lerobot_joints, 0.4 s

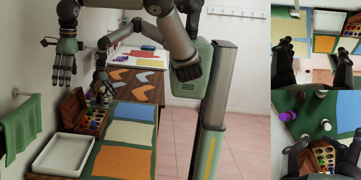R joints 111 39 -125 101 -65 12 -23, 539 -244 121, 0 2 -100, -99 13 0, 37, tips 0 -28 145, 23 102 129, 0 27 146, -23 102 130. L joints -24 146 22 84 -80 51 -158, 521 424 423, 0 0 -100, 0 -100 0, 126, tips 0 76 145, 23 -74 147, 0 -74 147, -23 -74 147. Torso joints 739. Base. Camera 207 1389 733, 6 -94 -33, -99 -9 8
{"right_j1.pos": 110.6, "right_j2.pos": 39.1, "right_j3.pos": -124.8, "right_j4.pos": 101.1, "right_j5.pos": -64.9, "right_j6.pos": 11.6, "right_j7.pos": -22.6, "right_grip.pos": 29, "right_thumb_x.pos": 0.0, "right_thumb_y.pos": -27.7, "right_thumb_z.pos": 144.8, "right_index_x.pos": 23.0, "right_index_y.pos": 102.1, "right_index_z.pos": 129.4, "right_middle_x.pos": 0.0, "right_middle_y.pos": 26.8, "right_middle_z.pos": 146.1, "right_ring_x.pos": -23.0, "right_ring_y.pos": 102.3, "right_ring_z.pos": 129.5, "left_j1.pos": -24.0, "left_j2.pos": 146.3, "left_j3.pos": 21.8, "left_j4.pos": 83.7, "left_j5.pos": -80.3, "left_j6.pos": 51.0, "left_j7.pos": -158.0, "left_grip.pos": 100, "left_thumb_x.pos": 0.0, "left_thumb_y.pos": 75.7, "left_thumb_z.pos": 144.9, "left_index_x.pos": 23.0, "left_index_y.pos": -74.1, "left_index_z.pos": 146.5, "left_middle_x.pos": 0.0, "left_middle_y.pos": -74.1, "left_middle_z.pos": 146.5, "left_ring_x.pos": -23.0, "left_ring_y.pos": -74.1, "left_ring_z.pos": 146.5, "t1.pos": 739.0, "forward.pos": 0.0, "left.pos": 0.0, "turn_left.pos": 0.0}

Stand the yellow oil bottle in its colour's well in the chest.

{"right_j1.pos": 110.2, "right_j2.pos": 47.3, "right_j3.pos": -125.3, "right_j4.pos": 96.2, "right_j5.pos": -67.7, "right_j6.pos": 11.1, "right_j7.pos": -44.2, "right_grip.pos": 29, "right_thumb_x.pos": 0.0, "right_thumb_y.pos": -27.8, "right_thumb_z.pos": 144.7, "right_index_x.pos": 23.0, "right_index_y.pos": 102.3, "right_index_z.pos": 129.2, "right_middle_x.pos": 0.0, "right_middle_y.pos": 26.1, "right_middle_z.pos": 146.0, "right_ring_x.pos": -23.0, "right_ring_y.pos": 101.6, "right_ring_z.pos": 129.9, "left_j1.pos": -24.0, "left_j2.pos": 146.2, "left_j3.pos": 21.9, "left_j4.pos": 83.9, "left_j5.pos": -80.2, "left_j6.pos": 50.8, "left_j7.pos": -157.9, "left_grip.pos": 100, "left_thumb_x.pos": 0.0, "left_thumb_y.pos": 75.7, "left_thumb_z.pos": 144.9, "left_index_x.pos": 23.0, "left_index_y.pos": -74.1, "left_index_z.pos": 146.5, "left_middle_x.pos": 0.0, "left_middle_y.pos": -74.1, "left_middle_z.pos": 146.5, "left_ring_x.pos": -23.0, "left_ring_y.pos": -74.1, "left_ring_z.pos": 146.5, "t1.pos": 740.3, "forward.pos": 0.1, "left.pos": 0.0, "turn_left.pos": 0.0}
